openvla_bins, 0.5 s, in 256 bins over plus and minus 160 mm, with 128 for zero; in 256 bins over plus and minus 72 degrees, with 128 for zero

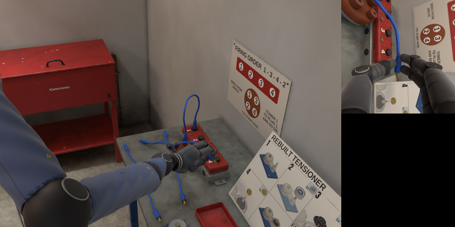R 135 158 1340, 63 -2 78, 48 -78 -41, 7, tips 0 -16 176, 15 13 178, -15 15 178. Base. Camera 1865, 1 -84 -54

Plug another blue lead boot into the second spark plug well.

142 89 186 178 96 155 0 128 128 128 128 128 128 128 128 128 128 128 128
